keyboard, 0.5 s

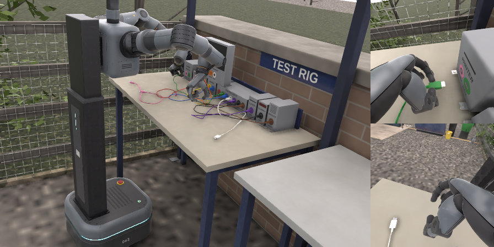R 110 577 1555, 33 88 -34, -88 15 -46, 18, tips 17 23 108, 26 71 109, 6 44 75, -13 40 67. L 6 686 2321, 35 89 29, 72 -6 -69, 3, tips 16 -32 107, 25 -58 109, 6 -45 63, -14 -43 57. Base. Camera 1568, 3 41 91, 100 -7 0

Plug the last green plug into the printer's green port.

L> d16 f4 w6 e3 x3 thumb -1 6 3 index 0 -5 4 middle 0 -1 -1 ring 0 -1 -2
